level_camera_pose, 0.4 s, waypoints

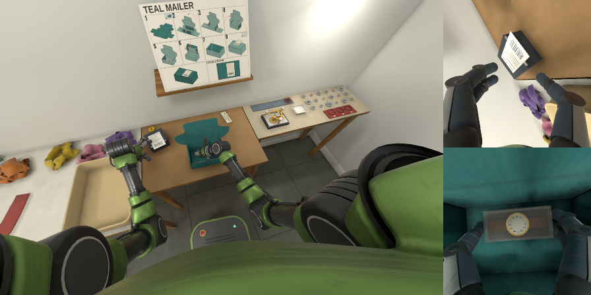R -99 826 468, -13 87 48, 97 0 25, 107, tips 0 -62 145, 12 62 147, -12 62 146. L -418 706 423, 4 67 74, -38 70 -61, 64, tips 0 41 146, 12 -40 147, -12 -40 147. Base. Camera 851, 0 86 52, 100 0 0
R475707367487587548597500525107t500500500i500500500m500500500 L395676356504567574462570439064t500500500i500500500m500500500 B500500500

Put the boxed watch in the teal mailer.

R476702366487587548597500525118t500493500i500505500m500506500 L394678358507574567440557444064i500499500
